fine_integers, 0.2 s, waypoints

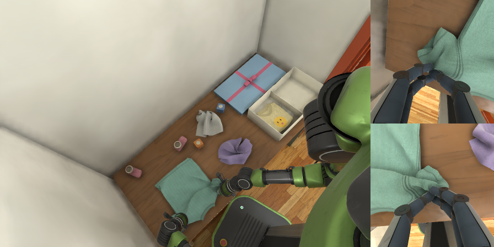R 293 -106 38, 30 -8 -95, -29 -96 -1, 0, tips 0 -5 146, 12 4 146, -12 5 148. L 366 173 39, 0 17 -98, -2 -98 -17, 0, tips 0 2 144, 12 -7 146, -12 -1 145. Base. Camera 185 80 1257, 35 -29 -89, -83 -54 -15
29293,-10610,3826,30382,-4460,4821,0,0,-489,14610,1152,394,14633,-1151,526,14849,36607,17302,3918,-29665,250,29,0,0,245,14428,1151,-687,14613,-1151,-80,14501,0,0,0

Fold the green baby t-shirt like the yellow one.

29290,-10615,3812,30380,-4456,4818,0,0,1511,13410,1151,-906,13933,-1152,-1274,13849,36650,17296,3887,-29663,247,35,0,0,-1356,13427,1152,713,13913,-1152,920,13901,0,24,3
